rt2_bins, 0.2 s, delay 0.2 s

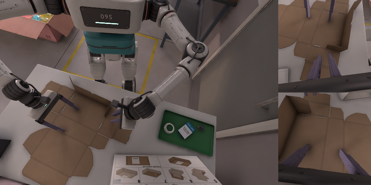R 512 -196 819, 22 46 -86, 90 -44 0, 110. L 525 30 869, -7 -45 -89, -100 7 5, 22. Base. Camera 682 66 1548, -40 13 -91, 5 99 12

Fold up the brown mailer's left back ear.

0 128 128 128 128 128 128 36 150 126 127 137 130 177 255 128 128 128
